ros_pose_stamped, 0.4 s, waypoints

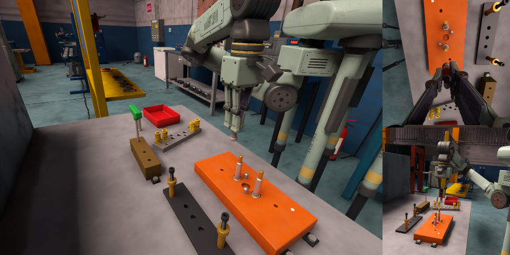R 427 325 179, 0 1 -100, 81 58 1, 12. Base. Camera 497 738 364, 8 -89 -45, -99 -10 3
pose: {position: {x: 0.4268, y: 0.3254, z: 0.1792}, orientation: {x: -0.458, y: -0.889, z: -0.005, w: 0.003}}
gripper: {position: 0.0116}
base: {forward: 0.0000, left: 0.0000, turn_left: 0.000}

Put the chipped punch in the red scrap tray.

pose: {position: {x: 0.5184, y: 0.2053, z: 0.1632}, orientation: {x: -0.458, y: -0.889, z: -0.002, w: 0.001}}
gripper: {position: 0.0002}
